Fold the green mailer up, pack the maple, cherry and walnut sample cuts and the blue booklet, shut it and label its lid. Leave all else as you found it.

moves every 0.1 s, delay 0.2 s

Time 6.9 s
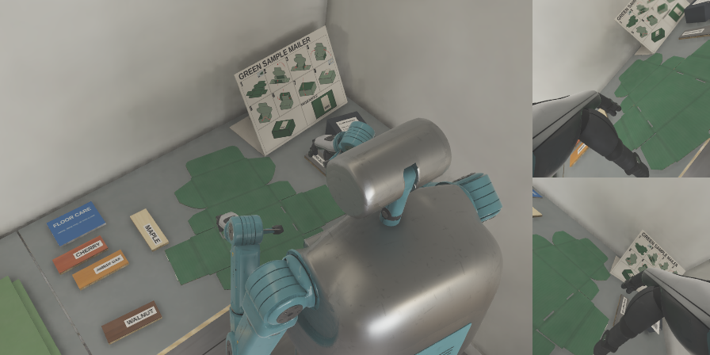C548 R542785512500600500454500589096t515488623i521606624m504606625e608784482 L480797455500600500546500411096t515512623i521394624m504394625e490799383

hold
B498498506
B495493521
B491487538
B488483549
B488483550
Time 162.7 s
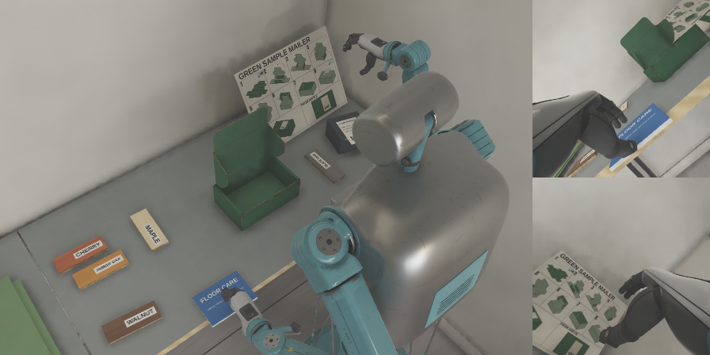C548 R569749589469587539447450569071t515504624i521590625m504590626e619784533 L481829426466582546548557434035t515479625i521429626m504428625e563772356

L506519492516500512500e493521518
L500518499514500510500e484521511
L493511508508500506500e482515502
L489504515e484508496
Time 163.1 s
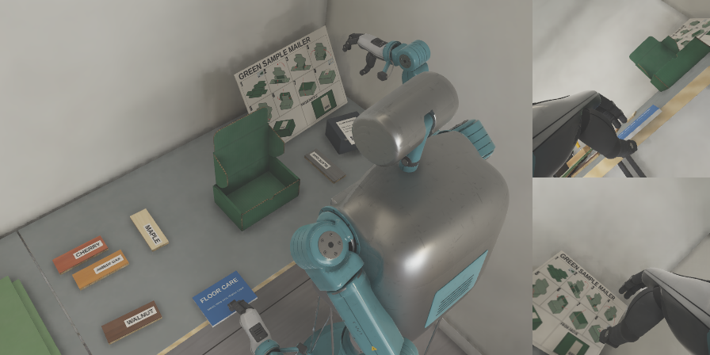C548 R569749589469587539447450569071t515504624i521590625m504590626e619784533 L484834422455564562538577448035t515479625i521429626m504428625e567780367

L488501518e485504493
L489501516e487504494
L493501509e492502497
Le497500499
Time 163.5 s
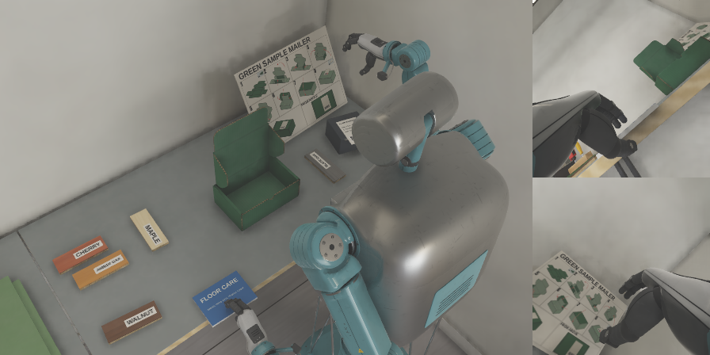C548 R569749589469587539447450569071t515504624i521590625m504590626e619784533 L480837427452557566534582454035t515479625i521429626m504428625e560784367

hold
Lt500495500i500505500m500504500
Lt500494500i500506500m500505500
Lt500493500i500506500m500505500
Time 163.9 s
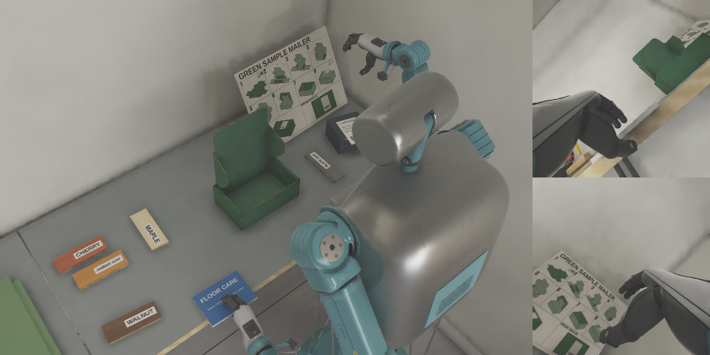C548 R569749589470587539447450569071t515504624i521590625m504590626e619784533 L478837430452557566534582454035t515479625i521429626m504428625e558785366

Lt500494500i500506500m500505500
Lt500494500i500506500m500505500
Lt500494500i500506500m500505500
Lt500494500i500507500m500505500
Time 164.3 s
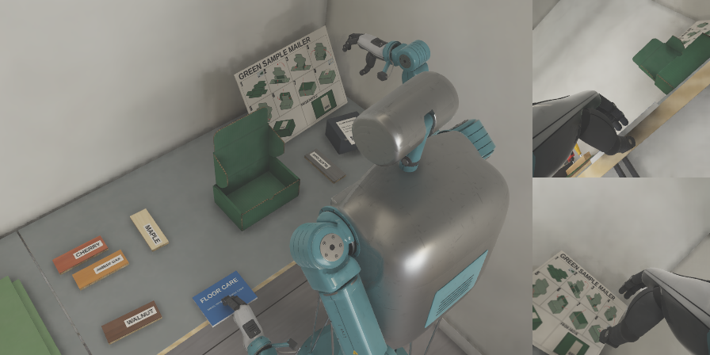C548 R569749589470587539447450569071t515504624i521590625m504590626e619784533 L478837430452557566534582454021t515471625i521436626m504434625e558785366

Lt500499499i500501499m500505500
L500500500t500495498i500505498m500501499
Lt501485495i499510496m501504498
Lt502476492i499516495m501507497
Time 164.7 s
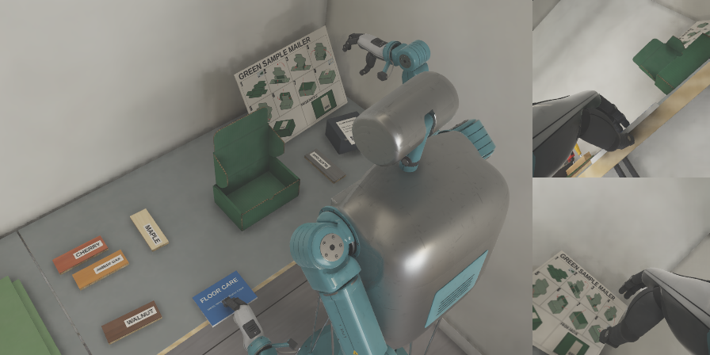C548 R569749589469587539447450569071t515504624i521590625m504590626e619784533 L479837430452557566534582454014t515468625i521440627m504439626e558785366

Lt503472489i499519493m501509496
Lt502475490m500510496
Li499520492m500511495
Lt502478491
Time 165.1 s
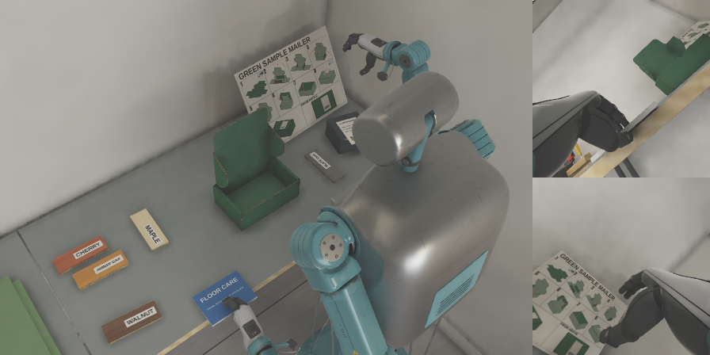C548 R569749589469587539447450569071t515504624i521590625m504590626e619784533 L478837430452556567533583454009t516463624i521441626m504439626e558785366

hold
hold
L501493500e501493490
L499482502e501487483
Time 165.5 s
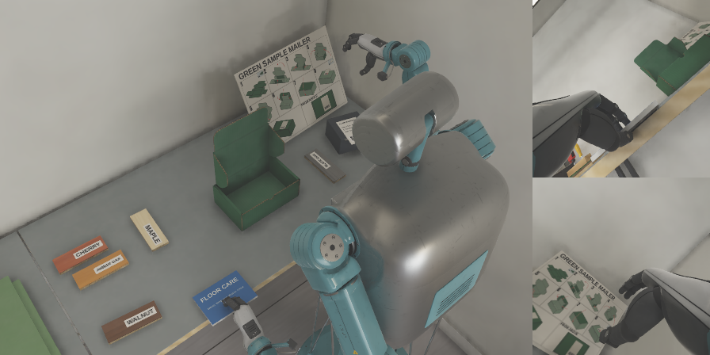C548 R569749589470587539447450569071t515504624i521590625m504590626e619784533 L478836430451556567533583455008t517463624i525441626m504439625e558785367

L494473509497500498500e499485481
L489466516497500498500e495488483
L486463524497500498500m501505498e491493486
L484462530497500498500e485497488
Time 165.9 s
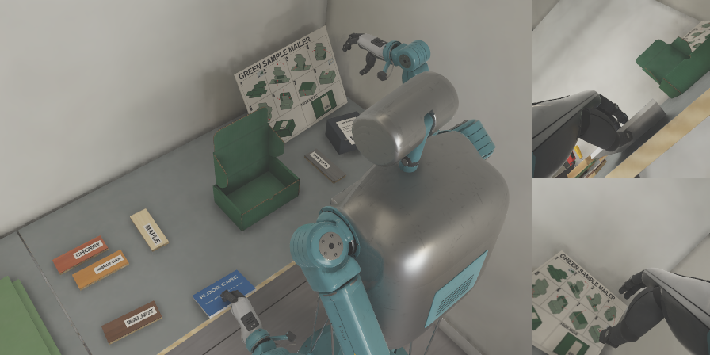C548 R569749589469587539447450569071t515504624i521590625m504590626e619784533 L477828432452558566534581453003t516462624i525444625m504443624e558781362

L487465535497500498500
L492468539498500498500t504479492m500508496
L496472544498499499500
L498474547498499499500
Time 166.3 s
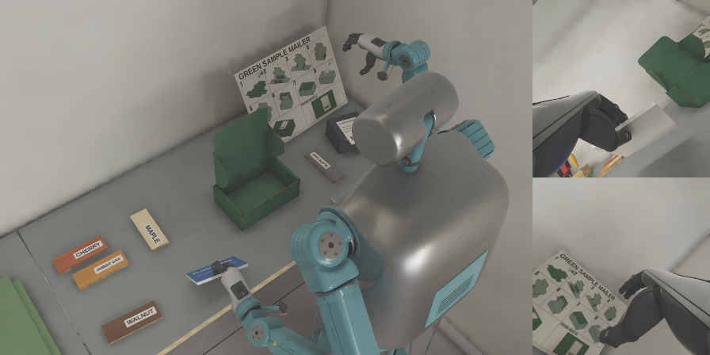C548 R569749589470587539447450569071t515504624i521590625m504590626e619784533 L471814445454563563537578449003t515461623i524445625m505441625e552780357

L502477547497499498500
L507480545497499498500
L515484543497499498500t505479491i495516492m500509495
L523487541497500497500
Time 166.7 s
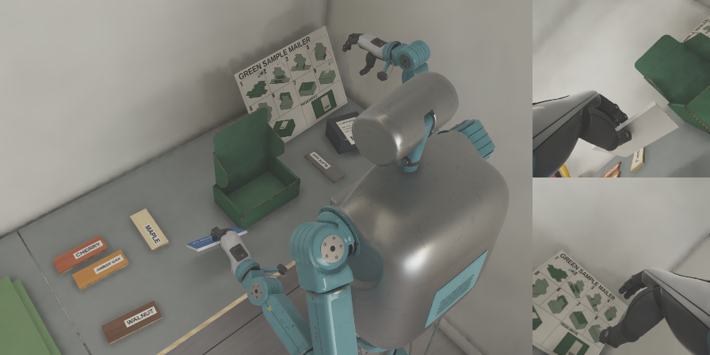C548 R569749589470587539447450569071t515504624i521590625m504590626e619784533 L471803465455566559540575447003t515461623i525445625m504441625e539786359

L530489540497501497500e495520532
L533491539496501497500t506479491i500516493m501506497e494519533
L534493539496500497500e489517535
L533495540497500497500e485516538
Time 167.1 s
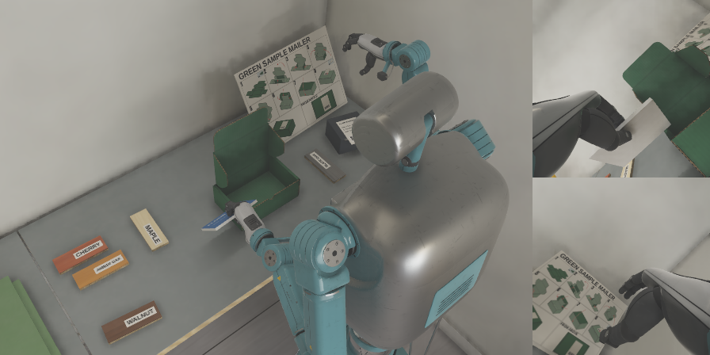C548 R569749589470587539447450569071t515504624i521590625m504590626e619784533 L482798482457571556543570444002t515461624i518444625m504444623e535795371

L532498542498500498500e482514542
L530499543498501498500e481512546
L525501544497501497500e477509549
L518505544496501496500e472504552
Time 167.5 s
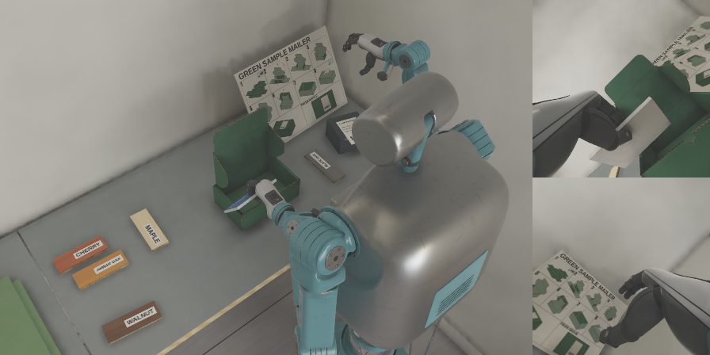C548 R569749589470587539447450569071t515504624i521590625m504590626e619784533 L496797499459575552546566441002t516461624i518444625m505444623e530802388

L502510543493501494500e462498553
L488514540490501492500e457492550
L487509525493500494500t503479491m500504498e470492532
L494503509497500497500
